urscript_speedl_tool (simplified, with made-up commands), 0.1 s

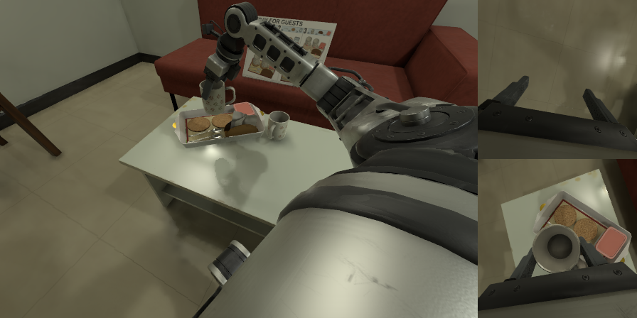R -81 285 552, -41 89 21, 47 1 88, 76. L -703 293 -344, -23 97 12, 42 -1 91, 107. Base. Head -45 48. Camera 501, 0 74 67, 100 0 0

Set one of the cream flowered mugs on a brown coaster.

right: speedl(in_tool([0.207, 0.037, 0.130, -0.44, 0.00, 0.81]), a=5)
right: rq_move(99)
left: speedl(in_tool([0.000, 0.000, 0.000, 0.00, 0.00, 0.00]), a=5)
left: rq_move(8)
set_base([0.000, 0.000, 0.00])
set_head([0.00, 0.00])
